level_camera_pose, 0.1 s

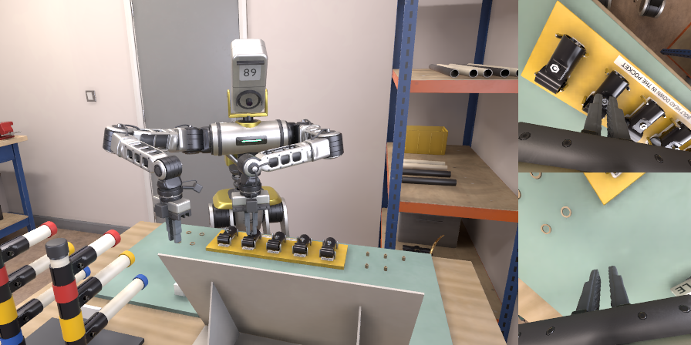R -254 491 987, 0 100 0, 77 0 -63, 14. L -35 512 1068, 0 100 0, 99 0 12, 9. Base. Camera 582, -1 29 96, 100 2 0
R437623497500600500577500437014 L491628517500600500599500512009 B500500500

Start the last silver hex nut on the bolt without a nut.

L491628517500600500593500463000
